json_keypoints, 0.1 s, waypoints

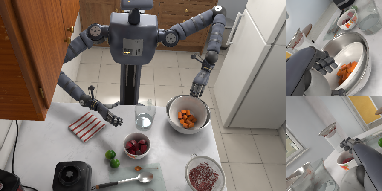R 510 -50 129, -10 99 -14, 96 13 24, 96, tips 15 -33 110, 21 127 110, 4 127 112, -13 127 108, -29 120 89. L 384 369 175, 20 -4 -98, -81 55 -19, 46, tips 15 -16 124, 21 -78 125, 4 -76 125, -12 -78 122, -28 -77 109. Camera 1410 -29 1235, -68 7 -73, 2 100 8
{"right": {"points": [522.0, -168.5, 145.4, 453.9, -57.9, 115.3, 565.6, -42.6, 142.7], "thumb": [15.2, -33.4, 109.9], "index": [20.7, 126.5, 109.7], "middle": [3.7, 126.9, 111.6], "ring": [-12.8, 127.0, 107.9], "little": [-29.2, 120.1, 89.2]}, "left": {"points": [360.3, 373.7, 292.0, 357.8, 387.0, 168.4, 411.1, 350.9, 180.8], "thumb": [15.1, -16.4, 124.2], "index": [20.7, -78.2, 125.2], "middle": [3.6, -75.8, 125.2], "ring": [-12.3, -77.7, 121.9], "little": [-27.8, -77.5, 109.2]}}

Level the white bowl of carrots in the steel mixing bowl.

{"right": {"points": [521.2, -168.8, 146.4, 454.1, -57.9, 115.4, 565.9, -43.3, 142.6], "index": [20.8, 126.6, 109.6], "middle": [3.7, 127.0, 111.5], "ring": [-12.7, 126.3, 108.1], "little": [-29.8, 121.9, 86.9]}, "left": {"points": [341.8, 380.8, 292.3, 331.1, 388.1, 168.0, 393.4, 359.2, 180.5], "thumb": [15.2, -14.5, 124.1], "index": [20.7, -79.7, 125.1], "middle": [3.6, -79.3, 125.1], "ring": [-12.3, -79.0, 121.8], "little": [-27.8, -81.8, 109.2]}}
